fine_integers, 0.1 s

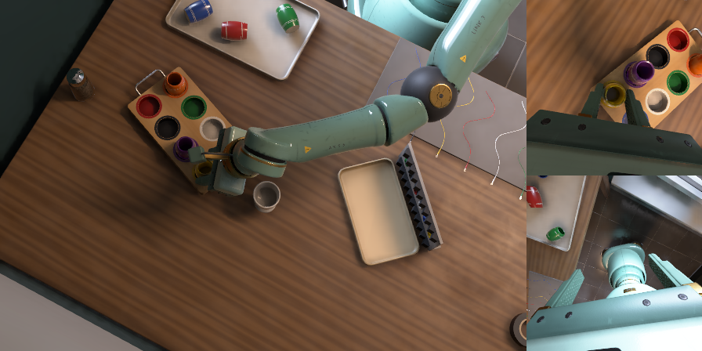R 412 17 230, 0 0 -100, 0 -100 0, 110. L 680 494 42, 47 -17 -87, -34 -94 1, 37. Camera 680 843 1324, -8 -24 -97, -99 16 4
41189,1681,22978,31411,-4,-24,11000,68044,49357,4205,29049,-5002,7775,3675

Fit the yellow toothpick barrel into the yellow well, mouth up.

41207,1673,22972,31412,-4,-15,11000,68027,49311,4225,29046,-5000,7766,5175
